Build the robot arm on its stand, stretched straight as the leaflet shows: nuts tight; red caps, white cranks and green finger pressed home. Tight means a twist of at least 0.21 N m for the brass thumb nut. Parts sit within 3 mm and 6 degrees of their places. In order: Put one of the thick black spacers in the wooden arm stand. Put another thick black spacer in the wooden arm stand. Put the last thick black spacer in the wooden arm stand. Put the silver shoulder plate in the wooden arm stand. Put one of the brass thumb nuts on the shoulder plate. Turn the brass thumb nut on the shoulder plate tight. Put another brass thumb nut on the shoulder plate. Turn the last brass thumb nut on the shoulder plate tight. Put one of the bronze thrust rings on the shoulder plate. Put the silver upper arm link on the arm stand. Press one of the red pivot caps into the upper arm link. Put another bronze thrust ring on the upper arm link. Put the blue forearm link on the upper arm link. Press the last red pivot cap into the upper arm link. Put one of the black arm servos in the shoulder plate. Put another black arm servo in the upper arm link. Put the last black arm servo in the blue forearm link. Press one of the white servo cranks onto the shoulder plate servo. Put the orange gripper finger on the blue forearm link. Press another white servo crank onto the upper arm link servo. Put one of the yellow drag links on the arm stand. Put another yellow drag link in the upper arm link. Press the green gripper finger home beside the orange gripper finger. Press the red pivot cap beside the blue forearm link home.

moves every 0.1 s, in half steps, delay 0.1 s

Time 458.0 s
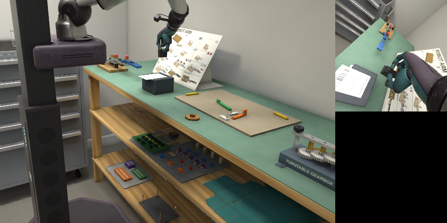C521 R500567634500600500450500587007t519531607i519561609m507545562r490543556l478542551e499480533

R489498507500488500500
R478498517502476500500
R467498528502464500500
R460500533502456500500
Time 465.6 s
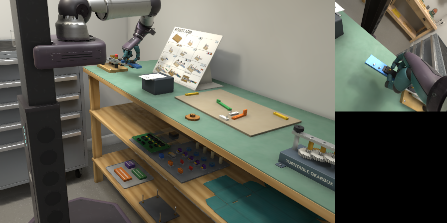C521 R457590672504600508420508441012t518528608i518564608m507545562r490543556l478542551e484511603

Rt499500498i499503499m500499505r500499502l500499501
Rm500499506r500498506l500498505
Ri500500499m500500506r500499504l500499504
Ri500499500m499500506r500497504l501499506
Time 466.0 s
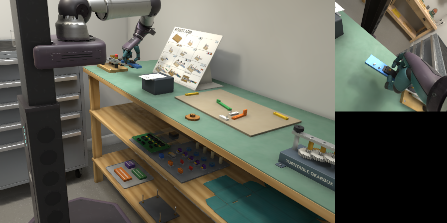C521 R457590672504600508420508441015t517526606i517568608m507544567r490541560l478540554e484511603

R500492498500502502500m499499505r500498504
R500480498498502502500m500499504l501499504
R500458498496502502500m500500502l500500502
R500432498494500503500r500501502
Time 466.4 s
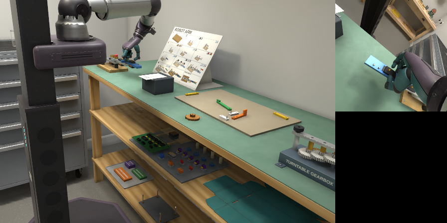C521 R457589672503600507419507442014t517526606i517567608m506543573r490539564l479539559e484511603

R503410494494500503500
R510394485494500503500
R526400467494502503500e517452472
R546426444494504503500e535464452
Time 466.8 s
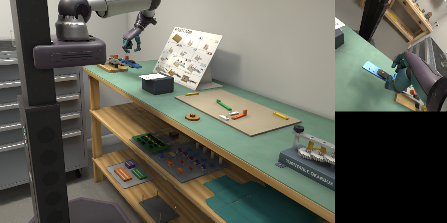C521 R458574671502600504419504441014t517527606i517567608m506544574r490540566l479539559e484505602

R558456431494504503500e542478445
R557480433494504503500
R542490449494502503500
R523496469
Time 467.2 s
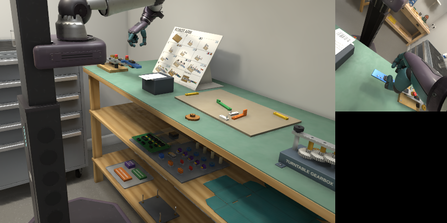C521 R467567661500600501418501443014t517527606i517567608m506544574r490540566l479539559e490499594

hold
hold
hold
hold
B500498500
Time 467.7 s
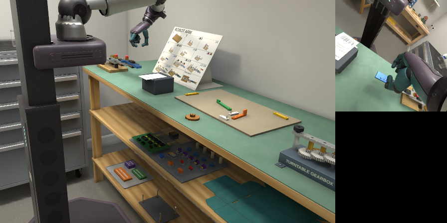C521 R469567658500600500418500443014t517527606i517567608m506544574r490540566l479539559e491499591

B500493500
B500485500
B501477500
B501469500
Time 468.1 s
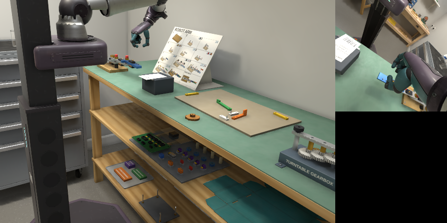C521 R471567655500600500418500443014t517527606i517567608m506544574r490540566l479539559e493499588

R502498496 B501462500
B501456500
B501450500
B501444500
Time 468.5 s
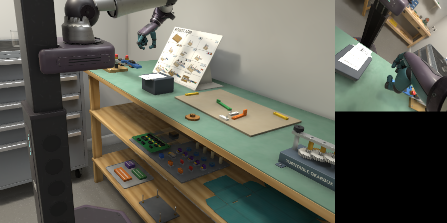C521 R481567641500600500418500443014t517527606i517567608m506544574r490540566l479539559e502499575

B501440500
B501436500
B501433500
B501430500
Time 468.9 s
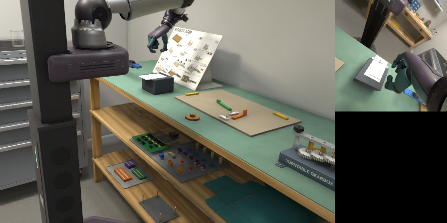C521 R496567619500600500418500443014t517527606i517567608m506544574r490540566l479539559e516499554

B501429500
B501428500
B501428500
B501430500
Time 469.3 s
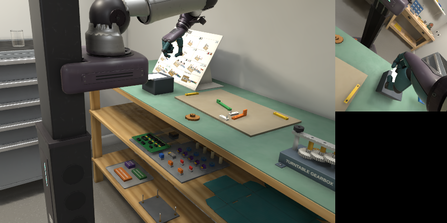C521 R513567593500600500418500443014t517527606i517567608m506544574r490540566l479539559e533499529

B502432501
B502435501
B501438500
B501443499
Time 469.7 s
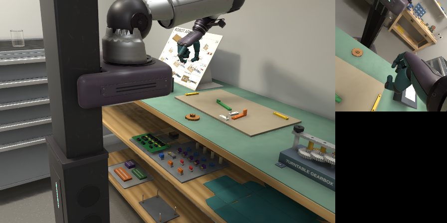C521 R529567569500600500418500443014t517527606i517567608m506544574r490540566l479539559e550499504

B501448500
B501455500
B501461500
B501468500
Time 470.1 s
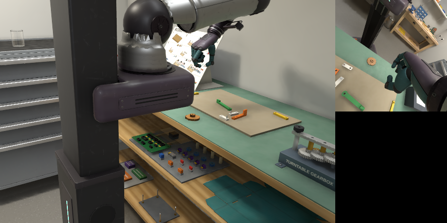C521 R542567550500600500418500443014t517527606i517567608m506544574r490540566l479539559e563499485

B500475500
B500482500
B500490500
hold
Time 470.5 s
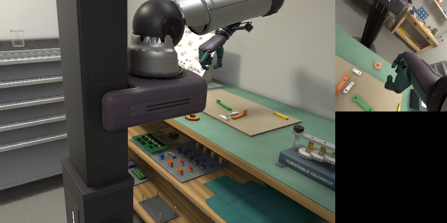C521 R547567542500600500418500443014t517527606i517567608m506544574r490540566l479539559e569499476

hold
hold
hold
hold
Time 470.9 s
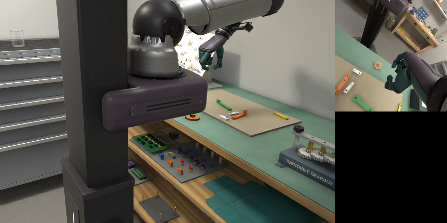C521 R547567542500600500418500443014t517527606i517567608m506544574r490540566l479539559e570499475

R517498476t500501500
R535500456500502500500t500503499i500497499
R555512433500504500500t500501500i500499500
R562530424500506500500t500503499i500497499
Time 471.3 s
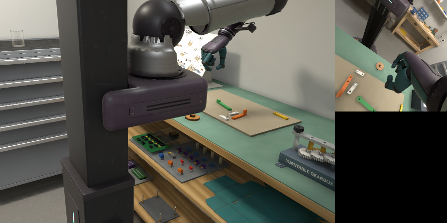C521 R550567539500600500417500444012t517528606i517566607m506544574r490540566l479539559e571498472

R553564435t500499500i500500501
R537592453t500502500i500497499e525548469
R519614474t501505499i501494498m500500497r500500497l500500497
R507618487t500500501i500499500m500500501r500500501l501500500
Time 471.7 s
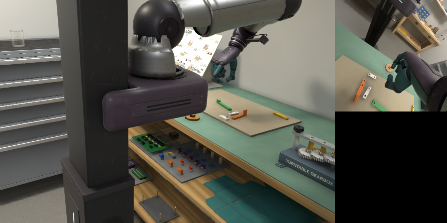C521 R558578529500600500416500446010t517529606i518564607m506544574r490540566l479539559e576500464

R501606494i500502501m500500501r500500501l500500501
R500584496502500500500
R500552496
R500526496
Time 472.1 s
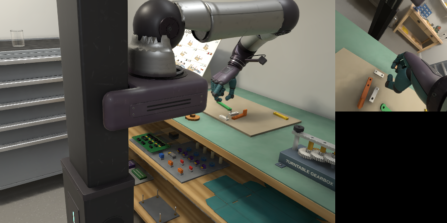C521 R559595528499600500416499446010t517529606i518565608m506544574r490540566l478539560e577510465

hold
hold
hold
hold
R498520498
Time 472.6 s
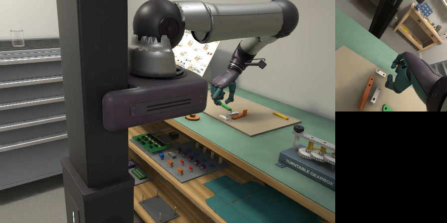C521 R559597528500600500416500446010t517529607i518565608m506544574r490540566l478539560e577512465

R496540498
R496554498
R498552498
R500548496e496534504
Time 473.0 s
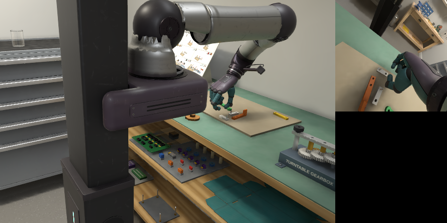C521 R559603528500600500416500446010t517529607i518565608m506544574r490540566l478539560e577515466

R500542496e496532504
R500528498
hold
hold
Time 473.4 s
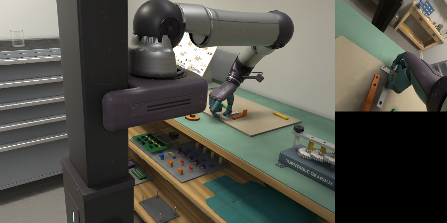C521 R559609528500600500416500446010t517529607i518565608m506544574r490540566l478539560e576520467

R498500496
hold
hold
Rt500505500i500495500
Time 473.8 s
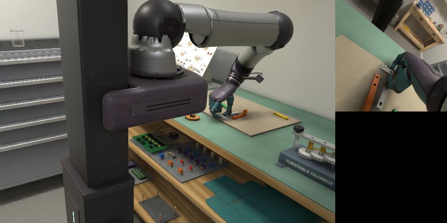C521 R559610528500600500416500446010t517529607i518565608m506544574r490540566l478539560e576520467

hold
Ri500495500
Rt500502500i500495500
Ri500495500
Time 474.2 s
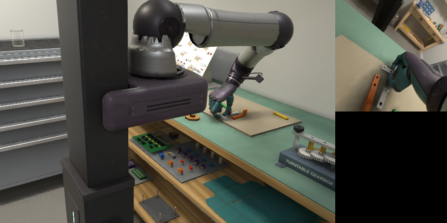C521 R559610528500600500416500446003t517533607i518560608m506544574r490540566l478539560e576520467

Rt500498499i500499499
Rt501501498i501498498m500500499r500500499l501500499
Rt501504497i501496497m500500497r500500497l501500497
hold
